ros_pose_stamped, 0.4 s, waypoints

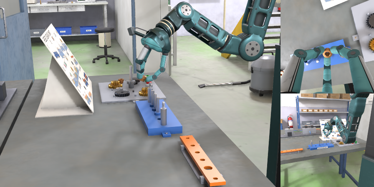R 519 -88 127, 39 -9 -92, -84 -44 -31, 18, tips 0 -16 152, 15 9 152, -16 9 152. Camera 1050 1047 429, -40 -87 -28, -91 42 -2
pose: {position: {x: 0.5188, y: -0.0879, z: 0.1274}, orientation: {x: -0.826, y: 0.527, z: -0.190, w: 0.069}}
gripper: {position: 0.0180}
thumb: {thumb_x: 0.0000, thumb_y: -0.0164, thumb_z: 0.1522}
index: {index_x: 0.0149, index_y: 0.0086, index_z: 0.1516}
middle: {middle_x: -0.0157, middle_y: 0.0091, middle_z: 0.1517}

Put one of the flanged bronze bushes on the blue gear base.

pose: {position: {x: 0.5279, y: 0.0429, z: 0.1169}, orientation: {x: -0.914, y: 0.404, z: -0.025, w: 0.018}}
gripper: {position: 0.0033}
thumb: {thumb_x: 0.0000, thumb_y: -0.0037, thumb_z: 0.1461}
index: {index_x: 0.0010, index_y: 0.0002, index_z: 0.1438}
middle: {middle_x: -0.0007, middle_y: -0.0014, middle_z: 0.1427}
